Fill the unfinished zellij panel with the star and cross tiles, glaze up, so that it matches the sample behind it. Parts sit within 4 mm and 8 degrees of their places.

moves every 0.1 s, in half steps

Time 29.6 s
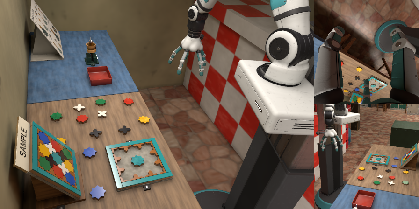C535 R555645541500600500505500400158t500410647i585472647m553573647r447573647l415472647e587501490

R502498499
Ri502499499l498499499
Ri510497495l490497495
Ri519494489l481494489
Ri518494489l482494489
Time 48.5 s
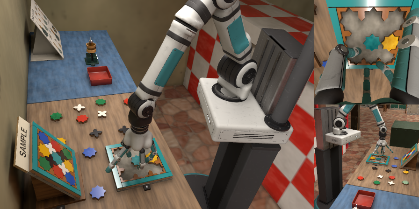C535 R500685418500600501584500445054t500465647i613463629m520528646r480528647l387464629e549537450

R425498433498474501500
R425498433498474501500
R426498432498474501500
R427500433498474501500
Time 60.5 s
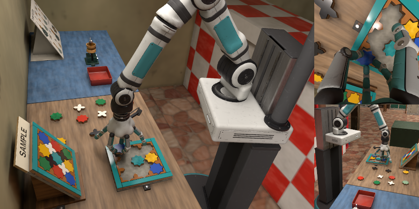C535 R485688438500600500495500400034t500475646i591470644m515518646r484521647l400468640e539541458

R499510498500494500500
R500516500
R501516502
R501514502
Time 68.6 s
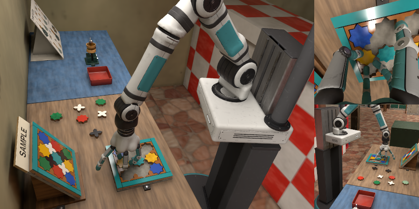C535 R490693424500600500570500428035t500474645i597469642m515519646r484521646l404469641e539544449

Rt500492501i514496490r496506500l484495488
Ri510497492l490497492
Rl494498495
hold
hold
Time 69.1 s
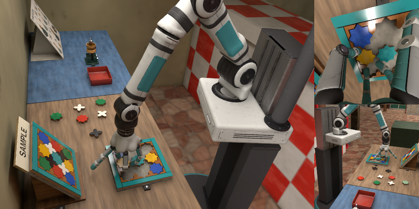C535 R490693424500600500570500428052t500466647i612464630m520527647r480527646l387463629e538544449

hold
R501480502t500499500m501501499r499501500
R500462506
R488456520
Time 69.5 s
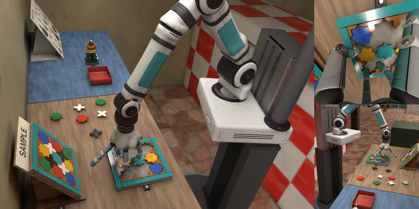C535 R490688425500600500570500429053t500465647i612464630m521528646r479528646l387463629e541542451

R471464537m500501500
R454478557
R442490573
R437498580
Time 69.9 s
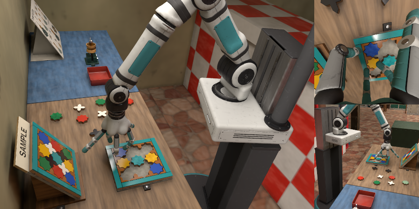C535 R481684436500600500570500429054t500465647i612464630m520528646r479528646l387463629e539541457

R435500581
R437498580
R437498580
R437498580
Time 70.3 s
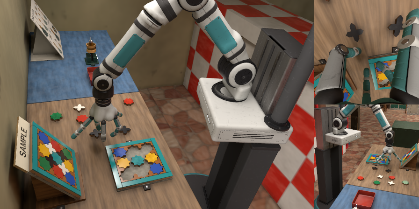C535 R465685455500600500570500429054t500465647i612464630m520528646r479528646l387463629e532545465

R437498580
R437498580
R437498580500502500500
R435498581
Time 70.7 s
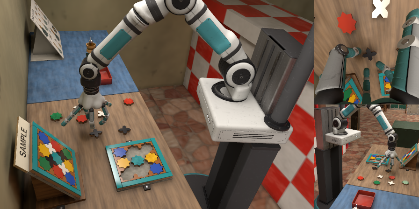C535 R451684472500600499569499428054t500465647i612464630m520528646r479528646l387463629e525551473

R437500580
R443510572
R451518563
R465520545
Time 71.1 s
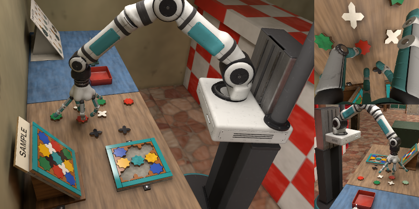C535 R440687485501600499569499428054t500465647i612464630m520528646r479528646l387463629e518559480

R478516529
R490508513
hold
hold
hold
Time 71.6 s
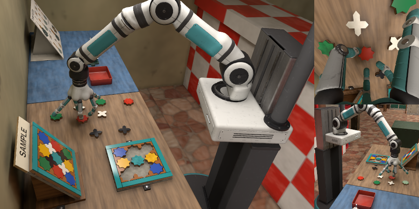C535 R437689489500600500569500428054t500465647i612464630m520528646r479528646l387463629e516563482

R503514500
R503530500t500502500m500499500r501499500
R501534502t500505500m498496500r503496500
R501524502t500508500m496494500r505494500
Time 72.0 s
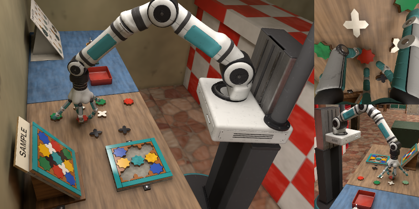C535 R437694489500600500569500428053t500466646i612464630m520528646r480528646l387463629e514566482

R503512500t500510500m494492500r506492500
Rt500505500m494492500r506492500
Rt500505500m497497500r503496500
Rt500502499m499500500r501499499
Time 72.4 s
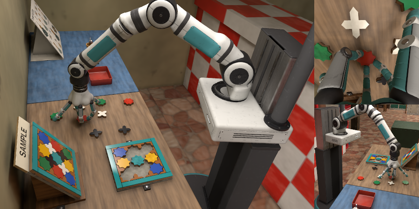C535 R437696489500600500569500428036t500475647i612464630m516521647r484521648l387463629e514566482

Rt500504498i499500500m498498498r503497498l501500501
Rt500507497i497501503m496495497r504494497l504501504
Rt500508496i493502506m495494496r506493496l507502507
Ri493502505l507503506
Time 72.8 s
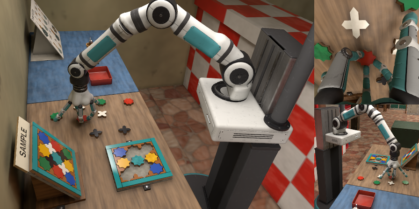C535 R436696489500600500569500428035t500477646i607465635m516520646r484521647l392465633e514567482

Ri493502505l507503506
R503498500i494502505l506502504
R503492500i494502504l503501502
R501478502t500506497i493502504m495496497r505495497
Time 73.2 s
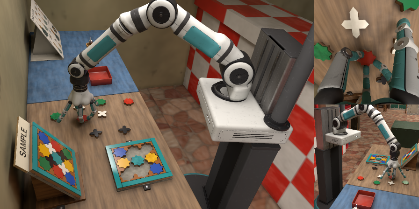C535 R437695489500600500569500428034t500477646i599468640m516520646r484521647l402468641e514566482

R504462499t500505498i496501502m496496498r504496498
R518452484i496501502
R537450466i496501502
R557464444500502500500
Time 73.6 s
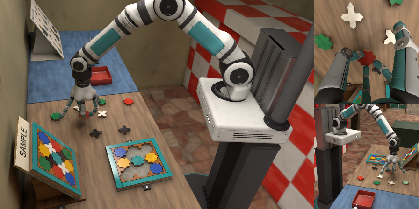C535 R442686484500600500569500428034t500477646i593470643m517520646r484521647l403469642e519559480

R573480428i496501502
R579492423
R579496423
R579498423
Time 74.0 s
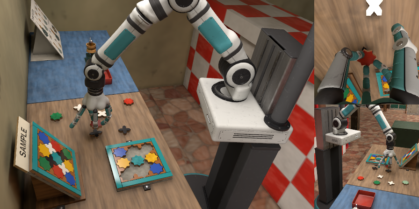C535 R458685467499600500569500427034t500477646i591470644m517520646r484521647l403469642e527549473

R579498423
R579498423
R580498424t500506497m495496497r505495497l497499498
R580498424500502500500t500507497i499501500m494495497r506494497
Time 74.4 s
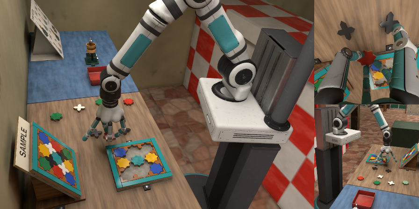C535 R475685450499600500568501427034t500477646i590470645m516520646r484521647l403469642e536542465

R579498423
R579498423t500506497m495496497r505495497
R580498424t500505498m495496498
R580498424t500506498
